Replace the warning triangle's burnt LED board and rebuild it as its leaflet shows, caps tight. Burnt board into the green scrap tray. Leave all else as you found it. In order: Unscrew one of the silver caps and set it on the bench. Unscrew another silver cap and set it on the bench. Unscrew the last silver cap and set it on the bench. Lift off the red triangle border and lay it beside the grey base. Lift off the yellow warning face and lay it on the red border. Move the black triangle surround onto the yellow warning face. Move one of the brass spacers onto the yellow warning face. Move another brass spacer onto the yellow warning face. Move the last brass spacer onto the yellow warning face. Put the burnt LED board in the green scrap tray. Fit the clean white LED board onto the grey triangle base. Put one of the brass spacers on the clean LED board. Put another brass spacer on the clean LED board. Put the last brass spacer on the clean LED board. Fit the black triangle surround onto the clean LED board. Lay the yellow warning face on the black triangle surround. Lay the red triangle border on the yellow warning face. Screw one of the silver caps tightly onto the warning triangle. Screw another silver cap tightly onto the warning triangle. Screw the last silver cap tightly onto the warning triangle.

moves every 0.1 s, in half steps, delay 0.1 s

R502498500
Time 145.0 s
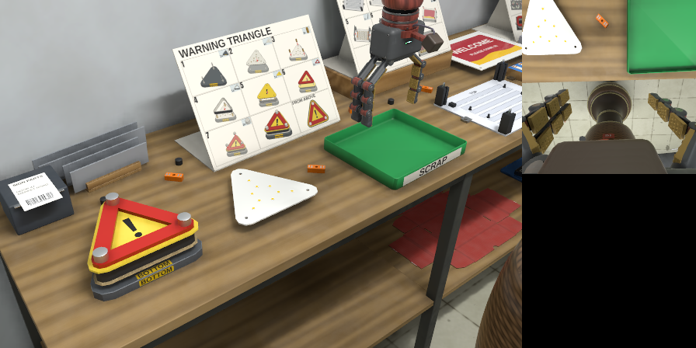C533 R560620486500600501580500560132e608487418

B503504500
B511513500
B521524500
B526532500
B526532500
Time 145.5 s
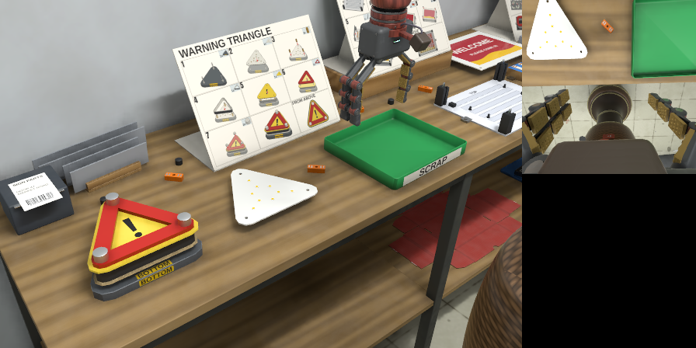C533 R549620487500600500580500560132e596487419

B520524500
B511512500
hold
hold
hold
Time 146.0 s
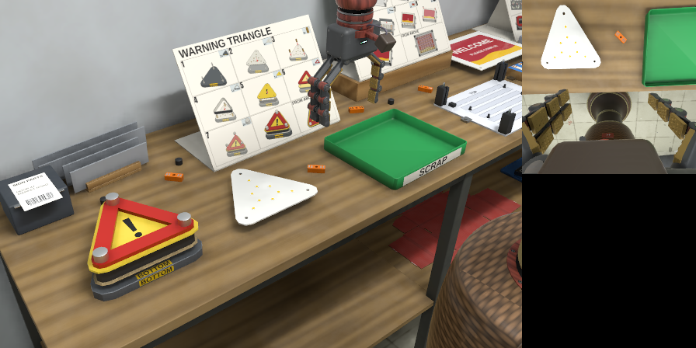C533 R542620487500600501580500560132e589487419

hold
R483500497500508500460
R474498492500518500460
R453500488500530500460
R433502485500540500500
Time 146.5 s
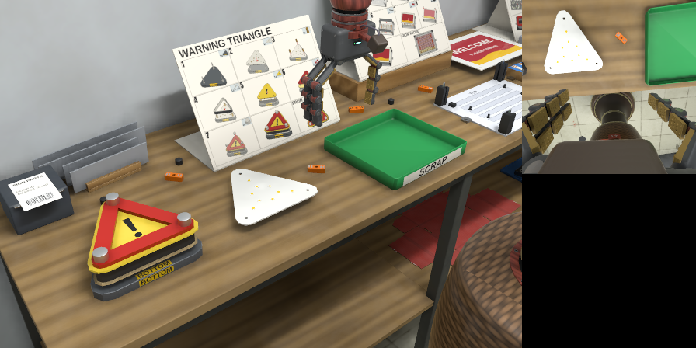C533 R535620486500600500587500549132e586488420

R412506483500550500500
R401506478500558502460
R397506477500562502460
R399504477500562502460
R399506477500562502460
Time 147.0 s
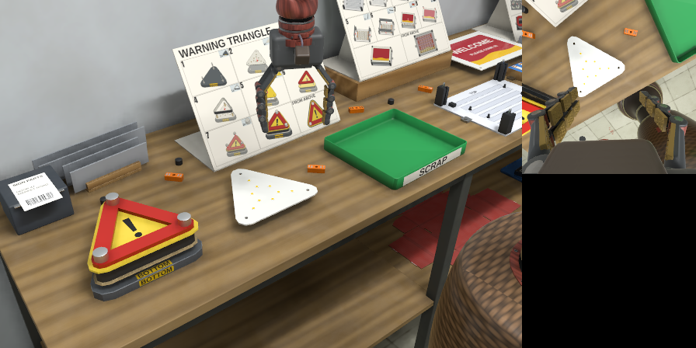C533 R512622482501600501600499505104e575492422

R397506479500562502460
R397506479500562502460
R397504479501562504460
R399504477501562504466
R399504477501562504500
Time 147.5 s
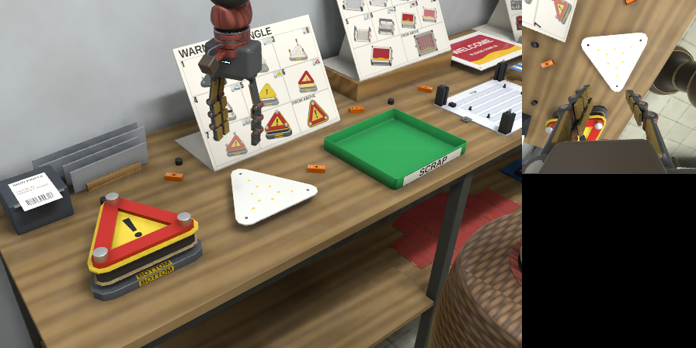C533 R481625476501600501584499446054e556502425

R397506477500562502500
R397506479500562502500
R397506479500562502500
R399506479500562502500
R397504477500562502500
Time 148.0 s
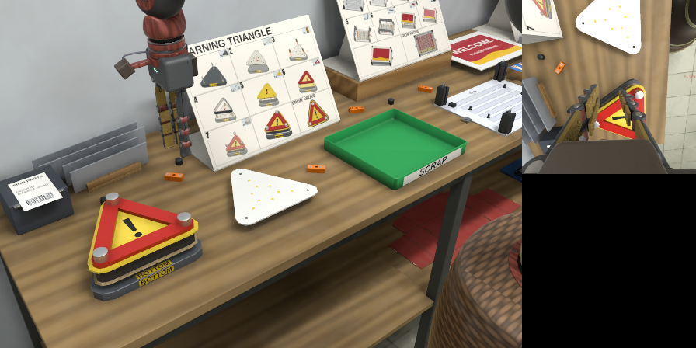C533 R456627471502600500547499412038e541512425

R397504477500562502500
R399506479500562502500
R405508480501558504500
R424520482503548504500
R445530487502536502500
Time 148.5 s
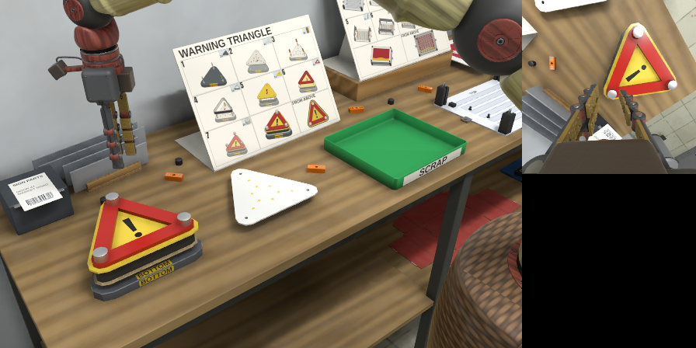C533 R429629466501600500494500400038e524531426

R473534494500520502500
R491528497
R504516499
R506504499500500502500
R504496499
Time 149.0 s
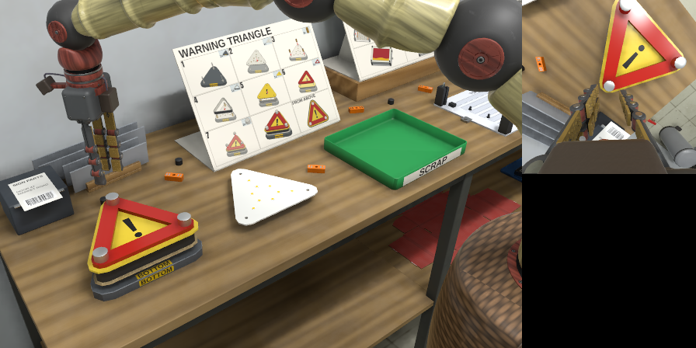C533 R423637465501600500482500402038e518541426

hold
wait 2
R506494499
R508492499
hold
hold
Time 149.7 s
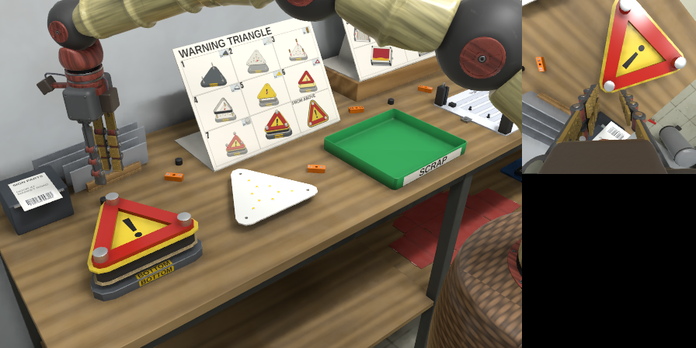C533 R423637465501600500482500402038e518540426

hold
R504510499
R504528499
R506552497
R504560497
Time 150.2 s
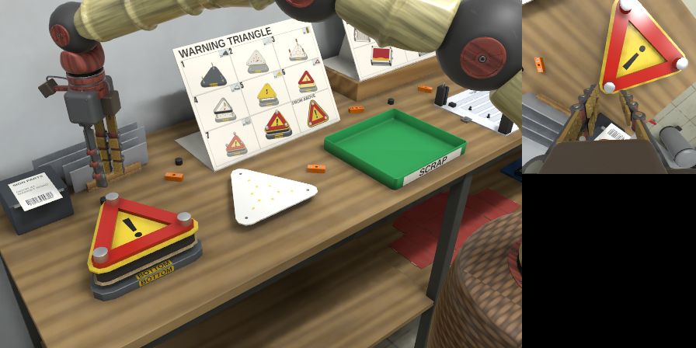C533 R424639465501600500482500402038e518541426

R506554497
R504536499500500502479
R506514499
R506504499
hold
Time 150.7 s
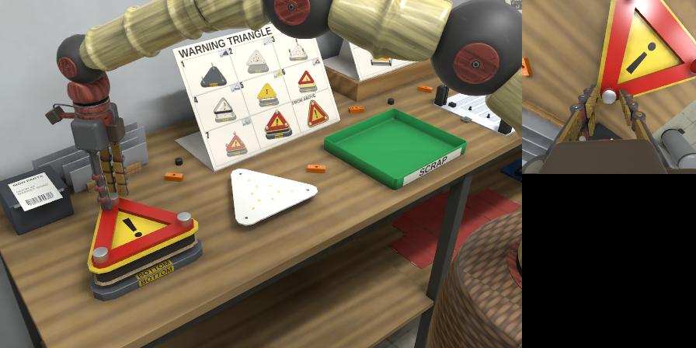C533 R424652465500600500482500402038e516546426

hold
hold
hold
hold
hold
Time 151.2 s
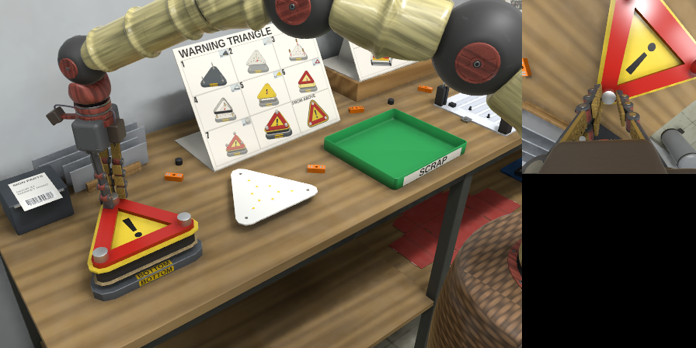C533 R424652465500600500482500402024e516547426

hold
R504496499500454500504
R504496499500408500500
R504496499500386500500
R502496500500384502500
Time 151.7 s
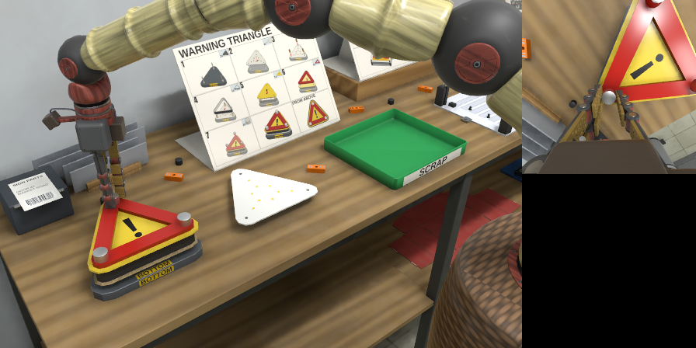C533 R424652464500600500523500403024e516547426

R502496500500384502500
R502496500498384500500
R502496500498384500500
R502496500498384502500
R502496500500384502500
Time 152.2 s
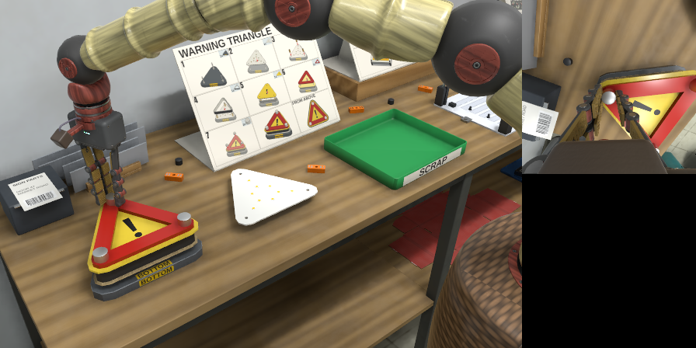C533 R424652465501600500596499472024e516547427

R502496500500386502500
R502496500498386502500
R502496500498384502500
R502496500498384502500
R502496500498384502500
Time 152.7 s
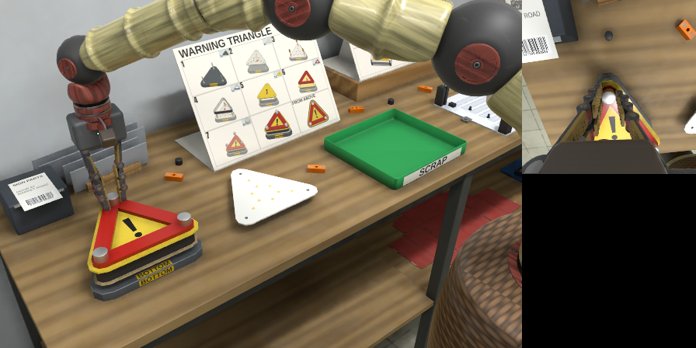C533 R424652465501600500579499561024e516547426

R502496500498384502500
R502496500496384501500
R502496500496384501500
R504496499498384500500
R504496499498384502500
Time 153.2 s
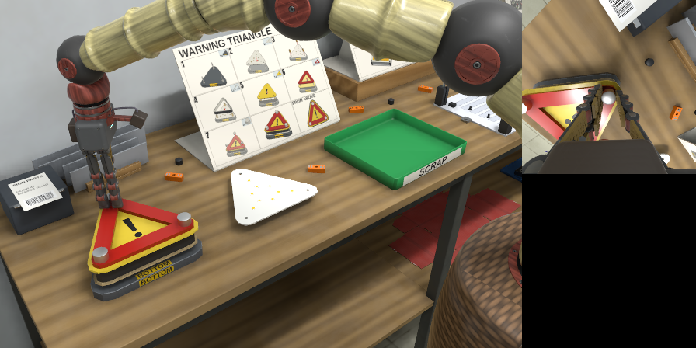C533 R424652465501600501477500597024e516547426

R504496497498384500500
R504496499498384500500
R504496499498384500500
R504496499498386500500
R504496499500386498500
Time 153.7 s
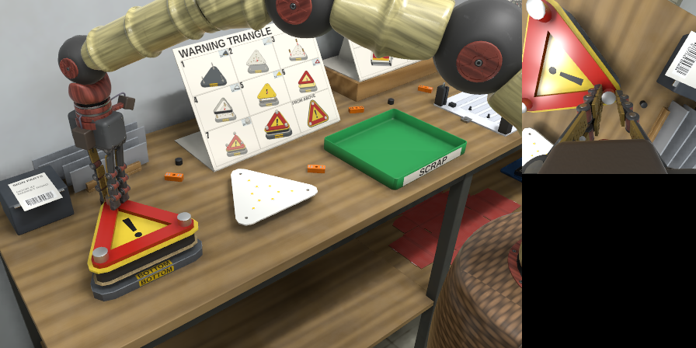C533 R424652465499600500404499528024e516546426

R504496499500384498500
R504496499500384500510
R504496499500384500509
R504496499500400500500
R504496499500476500500
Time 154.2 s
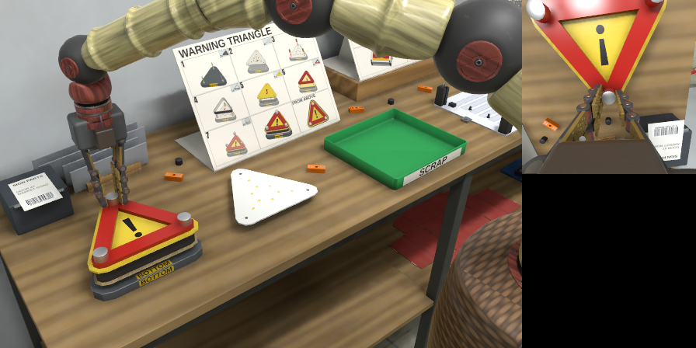C533 R424652465500600500427500432024e516546426

R504496499500562498500
R504494499500606498500
R504496499502616500500
R504494499502616500500
R504496497500616500500
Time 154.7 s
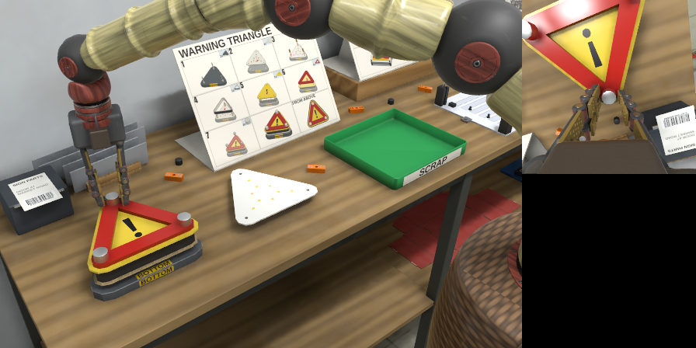C533 R424652465500600500401500488033e516547426

R502496500500616500500
R504496499502616500500
R504494499502616500500
R504494499500616500500
R504496499500616500500
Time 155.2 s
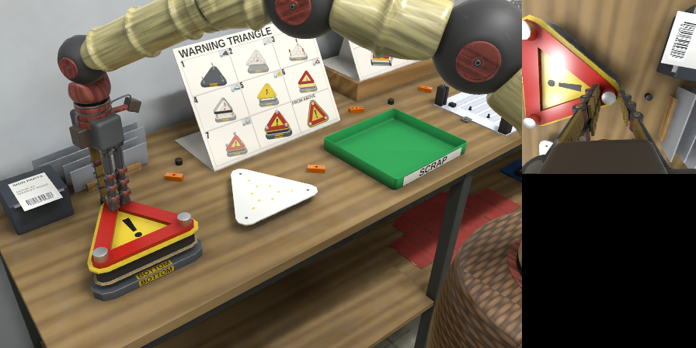C533 R424651465500600500440500580033e516546426

R504496499500616500500
R504496499500614500500
R504496499500614500500
R504496499500616500500
R504496499500616500500
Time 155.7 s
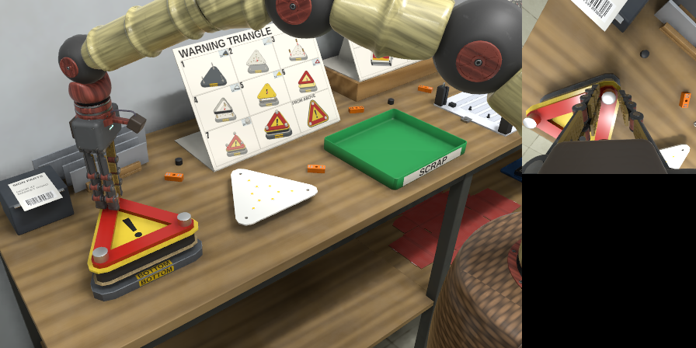C533 R424652465500600500539500592033e516546426

R504496499500616500500
R504496499500616498500
R504496499500616498500
R504496499502614500500
R504496499502614500500
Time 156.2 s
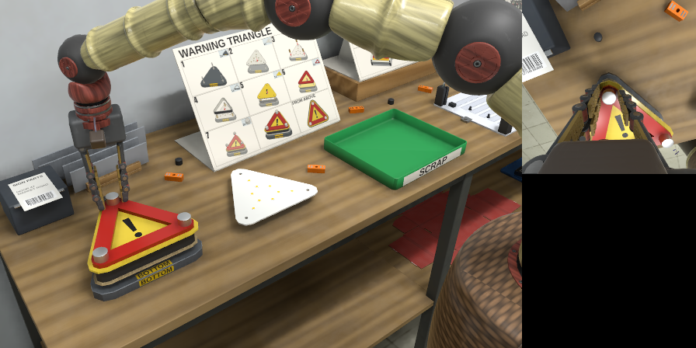C533 R424652465500600500599500512033e516547427

R504494497500616500500
R502494498500616500500
R504496499502616500500
R504496499502616500500
R504496499500616500484
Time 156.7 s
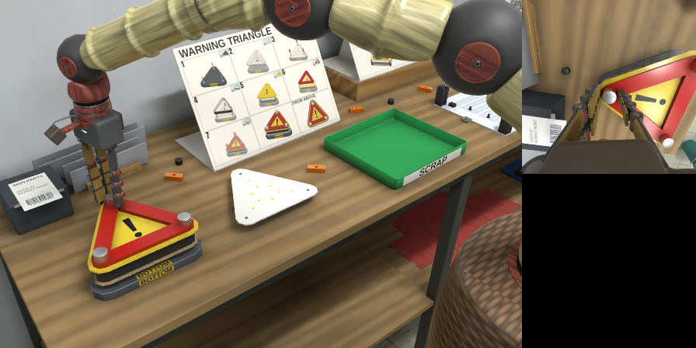C533 R424652465501600500560500420033e516547426

R504494499500616502500
R504496499502608500500
R504496499502568500500
R502496498500526500500
hold
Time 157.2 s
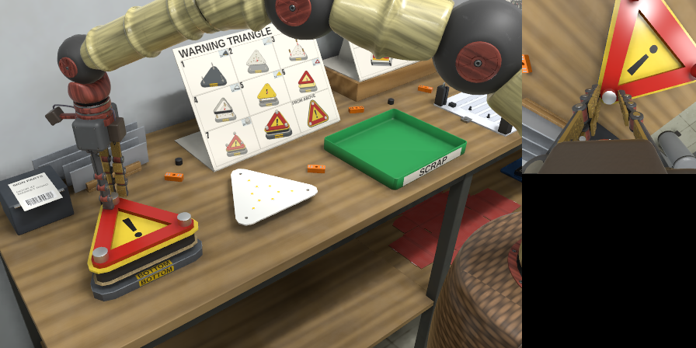C533 R424652465500600500483500401031e516547426

hold
hold
hold
R504494499500454500504
R504494499500406502500
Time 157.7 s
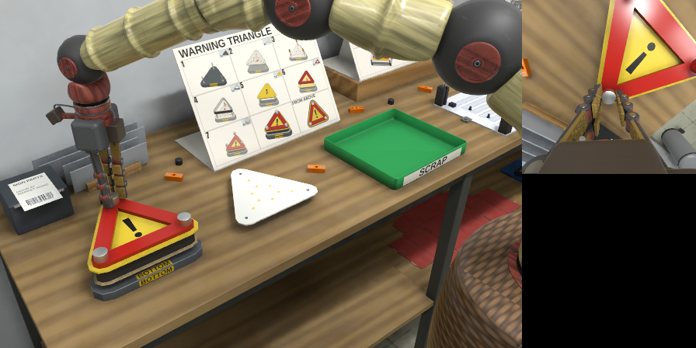C533 R424652465500600500484500401024e516547426

R504494499500386502500
R504494499500386500500
R504494501500384500500
R504494501498384500500
R504494501498384500500
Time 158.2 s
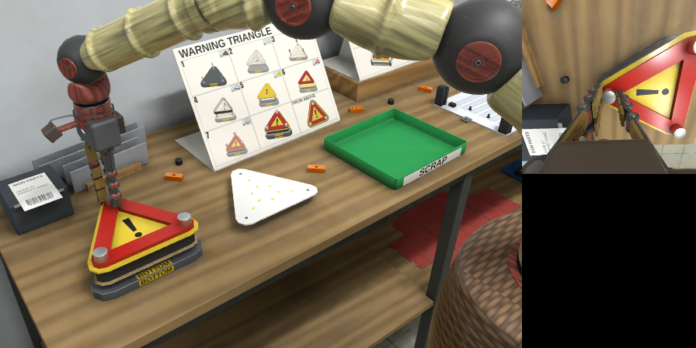C533 R424652464500600500576500435024e516547426

R502494502498384500500
R502494500500384502500
R502496500500384502500
R502496500498384502500
R502494500498384502500
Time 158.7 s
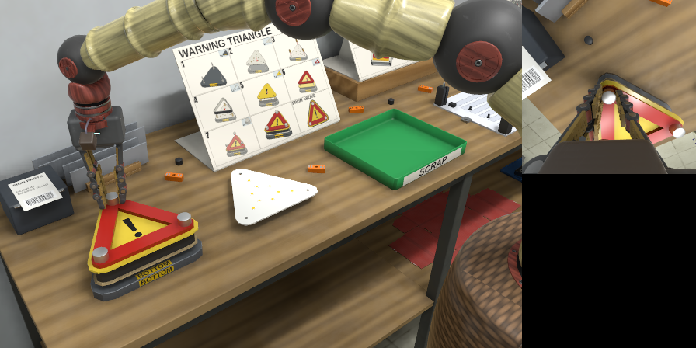C533 R424652465500600500597499523024e516547426

R502496500498384502500
R502496500500384502500
R502496500498384502500
R502496500498384500500
R502494500498386500500
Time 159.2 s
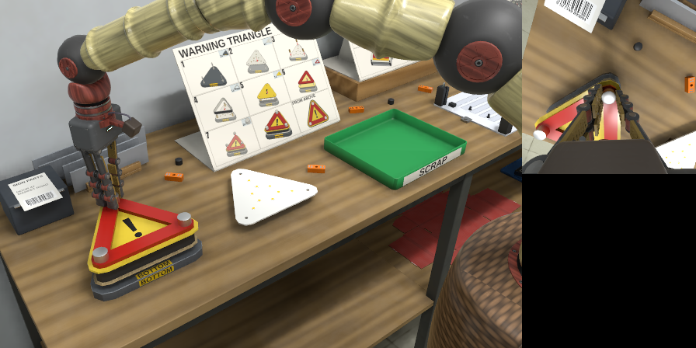C533 R424652465500600500528500596024e516547426

R502494500498386502500
R502494500498384502500
R502494500498384500500
R502494498498384500500
R504494497498384500500
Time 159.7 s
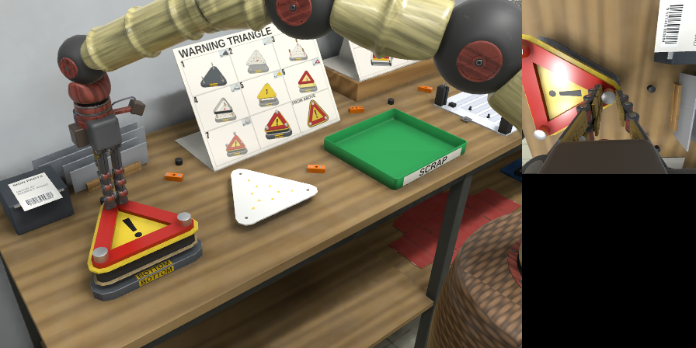C533 R424652465500600501431500573024e516547426

R504494497498384500500
R504494499498384500500
R504494499498384500500
R504494499498384500510
R504494499500384500509
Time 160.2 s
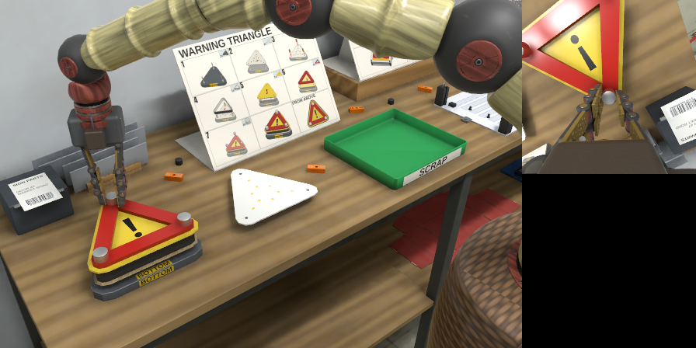C533 R424651465500600500403500477024e516547426

R504494499500400500500
R504494499500478500500
R504494499500562500500
R504496499500606500500
R504498499500616500500
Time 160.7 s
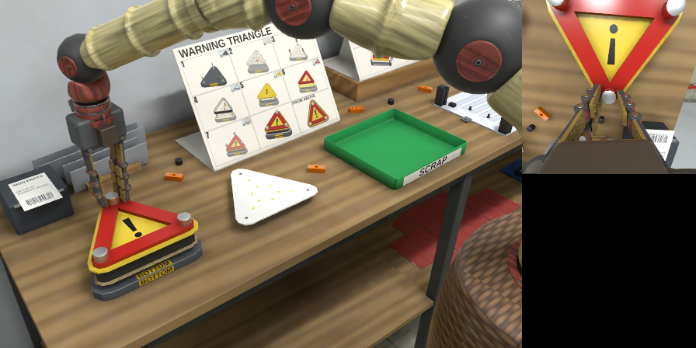C533 R424651465500600500414500448033e516547426

R504498499502616500500
R504496499502616500500
R504496497500616500500
R504496499500616500500
R504496499500616500500
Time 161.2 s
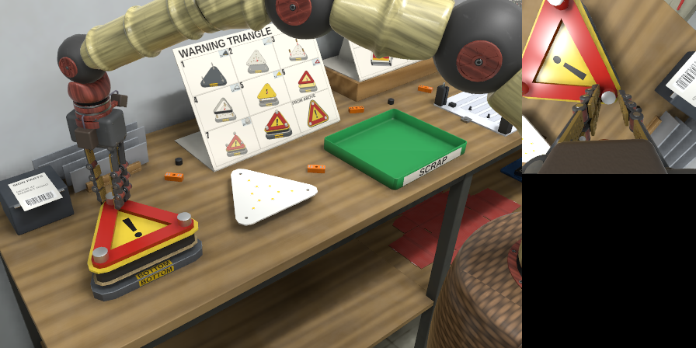C533 R424651465500600500408500539033e516547426

R504496499500616500500
R504496499500616500500
R504496499500614500500
R504494499502614500500
R504494499500616498500
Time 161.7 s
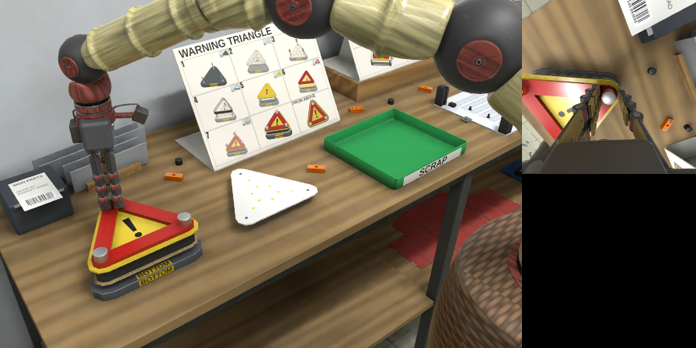C533 R424651465500600500498500600033e516546426

R504496497500616500500
R504498499500616500500
R504496499500616500500
R504494499500616500500
R504494499502614500500
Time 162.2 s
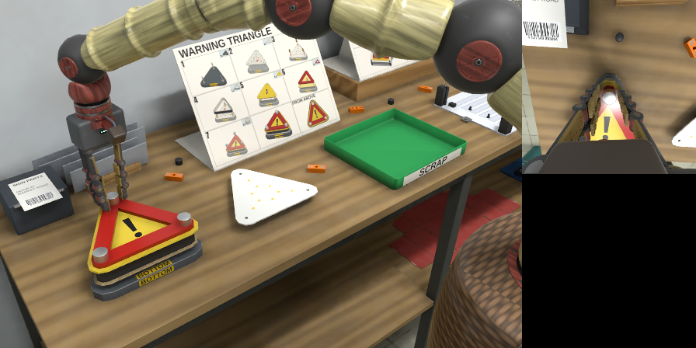C533 R424651465500600500586500551033e516547426

R504496499502614500500
R504496497500616500500
R504496499500616500500
R504494499500616500500
R504496499500616500500
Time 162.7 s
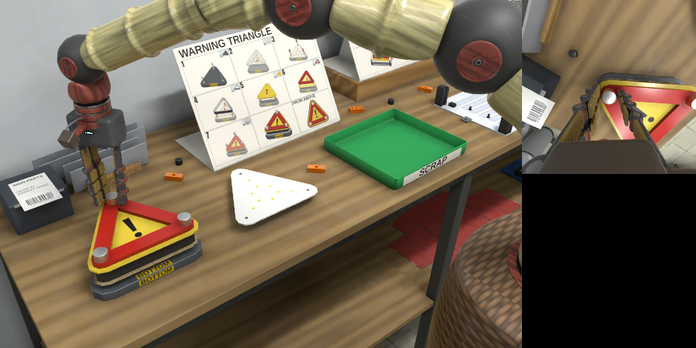C533 R424651465500600500587500451033e516547426

R504496499500616500500
R504496499502616500484
R502494500502614500500
R504496497502608500500
R504496499500570500500
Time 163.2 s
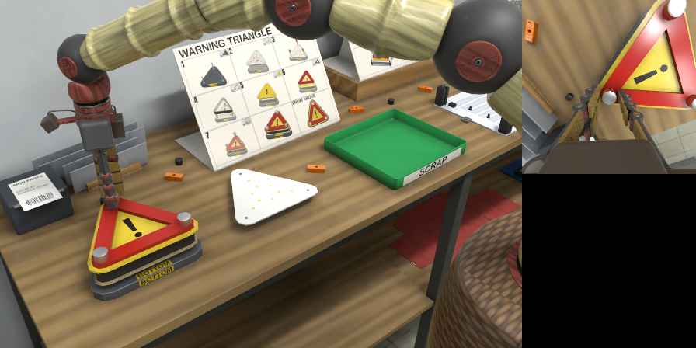C533 R424651465500600500502500400033e516547426

hold
hold
hold
hold
hold
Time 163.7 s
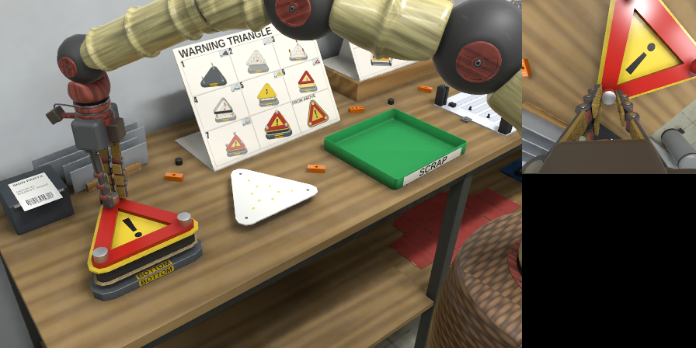C533 R424651465501600500481500402024e516547426

R504494499500454502504
R504494499500408502500
R504494499500386502500
R502494500500384500500
R502494500498384500500
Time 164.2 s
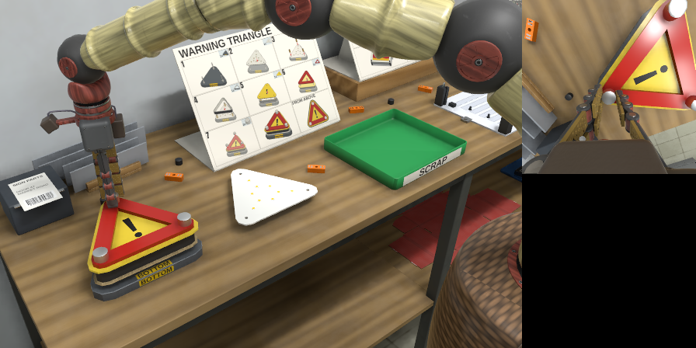C533 R424651465500600500543500410024e516547426

R502494500498384500500
R502494500498384502500
R502494500498384502500
R502494500498384500500
R502494500498384500500
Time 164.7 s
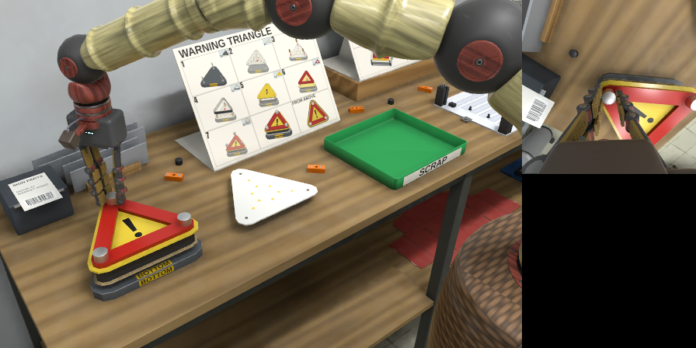C533 R424651465500600500598500482024e516547426

R502494500498386500500
R502494500498386500500
R502496500498384502500
R504496499498384502500
R504496499500384502500
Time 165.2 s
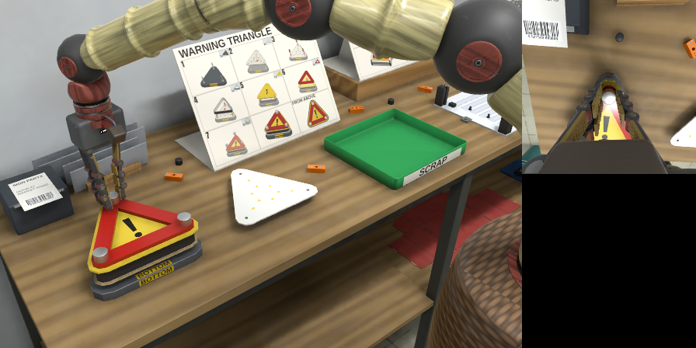C533 R424651465500600500565500576024e516547426

R504494499500384500500
R504494499500384500500
R504494499498384500500
R504494499498384500500
R504494499498384500500
